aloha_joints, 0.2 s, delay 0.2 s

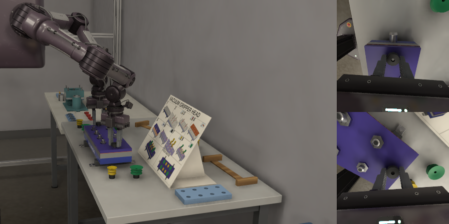R joints 59 45 -89 102 -73 -26 102, 394 -174 103, 0 1 -100, 65 -76 0, 28. L joints 86 35 -125 105 -54 -12 -116, 394 153 103, 1 0 -100, 100 -5 1, 29. Torso joints 930. Base. Camera -4 -1803 640, 35 91 -23, 94 -35 4
[1.503, 0.603, -2.175, 1.827, -0.948, -0.214, -2.016, 0.26, 1.029, 0.788, -1.549, 1.787, -1.267, -0.448, 1.781, 0.26, 0.930, 0.000, 0.000, 0.000]

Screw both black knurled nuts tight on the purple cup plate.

[1.563, 0.568, -2.258, 1.843, -0.896, -0.193, -2.668, 0.17, 0.952, 0.782, -1.451, 1.774, -1.313, -0.491, 2.444, 0.17, 0.930, 0.000, 0.000, 0.000]
